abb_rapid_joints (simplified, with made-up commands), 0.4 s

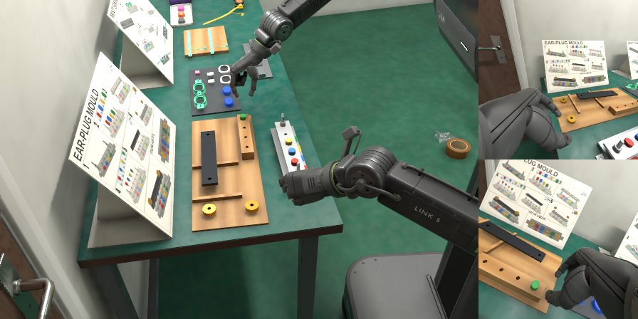R joints 37 63 -66 91 56 -27 42, 523 -312 99, 1 29 -96, 100 -1 1, 15, tips 13 20 104, 13 59 106, 6 36 62, -9 34 56, -18 33 50. L joints -7 39 -24 124 26 -45 63, 420 111 153, 8 -65 -75, -99 -14 1, 18, tips 12 -18 104, 13 -61 106, 5 -36 62, -9 -34 55, -18 -33 50. Torso joints 851. Base. Camera 494 777 812, 4 -75 -66, -100 1 -7
T_ROB_R: MoveAbsJ [37.5,63.4,-66.2,91.1,55.9,-26.5,42.0], v10, fine, tool0;
T_ROB_R: g_MoveTo 14.9;
T_ROB_R: Set_thumb [12.7,19.9,104.2];
T_ROB_R: Set_index [12.6,58.7,105.6];
T_ROB_R: Set_middle [5.6,36.2,61.9];
T_ROB_R: Set_ring [-8.5,34.0,55.7];
T_ROB_R: Set_little [-18.1,32.8,49.9];
T_ROB_L: MoveAbsJ [-6.6,38.7,-24.3,124.3,25.8,-45.4,62.8], v10, fine, tool0;
T_ROB_L: g_MoveTo 18.3;
T_ROB_L: Set_thumb [12.2,-17.6,104.4];
T_ROB_L: Set_index [12.7,-60.6,105.5];
T_ROB_L: Set_middle [5.5,-36.4,62.4];
T_ROB_L: Set_ring [-8.6,-33.5,55.4];
T_ROB_L: Set_little [-18.1,-32.8,49.9];
Set_torso [851.3];
Set_base [0.0,0.0,0.0];

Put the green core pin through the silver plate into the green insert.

T_ROB_R: MoveAbsJ [40.0,62.3,-68.0,87.3,61.1,-26.4,34.3], v40, fine, tool0;
T_ROB_R: Set_thumb [12.9,20.0,104.2];
T_ROB_R: Set_index [13.0,58.2,105.6];
T_ROB_R: Set_middle [5.6,36.3,62.1];
T_ROB_R: Set_little [-18.0,32.9,49.8];
T_ROB_L: MoveAbsJ [-6.6,38.7,-24.3,124.4,25.9,-45.4,62.8], v10, fine, tool0;
T_ROB_L: g_MoveTo 18.4;
T_ROB_L: Set_thumb [12.3,-17.0,104.5];
T_ROB_L: Set_index [12.7,-60.5,105.5];
T_ROB_L: Set_middle [5.5,-36.4,62.6];
T_ROB_L: Set_ring [-8.7,-33.5,54.9];
T_ROB_L: Set_little [-17.8,-32.9,49.5];
